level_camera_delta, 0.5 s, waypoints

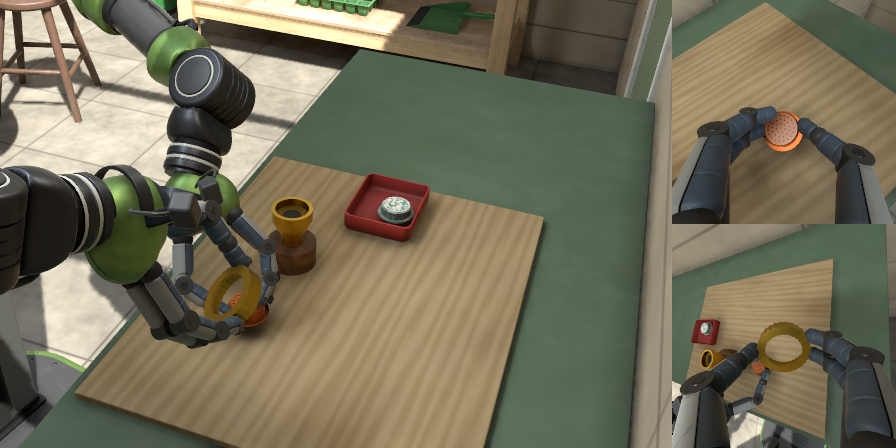R -78 460 527, 65 74 18, -14 35 -93, 49, tips 0 -35 145, 12 30 146, -12 32 147. L -79 573 646, 46 71 -53, -86 20 -48, 27, tips 0 23 145, 12 -16 144, -12 -26 147. Camera 622, 2 59 81, 100 -4 0

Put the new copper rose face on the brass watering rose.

R500500500500500500485t500515497i500488498m500484497 L521418557499499500486t500492498i500499500m500512497
